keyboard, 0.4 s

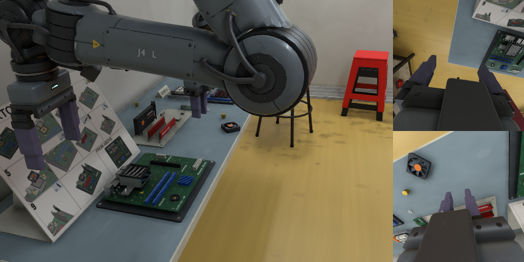R -13 460 1122, 0 100 0, -49 0 -87, 28. L -252 285 571, 0 100 0, 27 0 96, 94. Base. Camera 550, -2 42 91, 100 5 0

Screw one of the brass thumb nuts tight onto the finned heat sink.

R> d52 f11 w90 e4
